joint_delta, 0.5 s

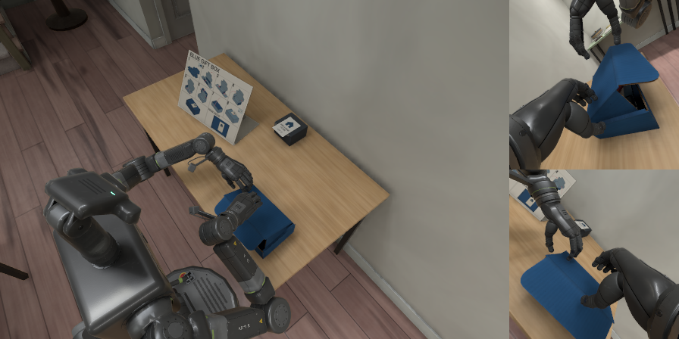R joints 51 15 -54 135 15 -104 48, 396 10 193, 27 11 -96, 88 37 29, 67, tips 15 6 125, 21 88 126, 4 88 126, -13 89 122, -27 91 109. L joints 33 40 -23 108 86 -70 -38, 451 130 117, 10 -33 -94, -29 89 -34, 49, tips 15 -14 124, 22 -78 126, 4 -79 125, -12 -80 122, -28 -82 110. Torso joints 265. Base. Camera 170 -376 1091, 33 46 -83, 81 -59 -1

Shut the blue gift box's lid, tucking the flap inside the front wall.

R456513460490466556498505t500497500i500502500m500503500r500503500l500501500 L642380465239551456428501t500500500i500499500m500500500r500500500l500500500 B500500500
